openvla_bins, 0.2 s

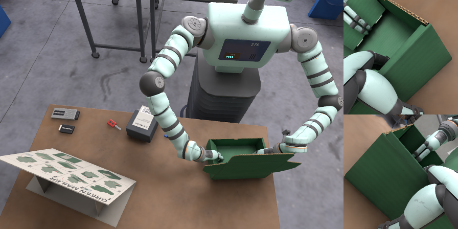R 177 206 1051, 13 51 85, 99 -11 -9, 63, tips 12 2 105, 18 77 105, 3 78 106. L 410 203 1069, 13 50 85, 99 -11 -9, 60, tips 13 -4 105, 17 -79 105, 3 -75 105. Base. Camera 1023, 4 -51 -86

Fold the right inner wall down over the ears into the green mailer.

128 128 128 128 128 128 193 128 128 128 128 128 128 128 127 127 128 128 128 128 128 128 179 128 128 128 128 128 128 128 128 128 128 128 128
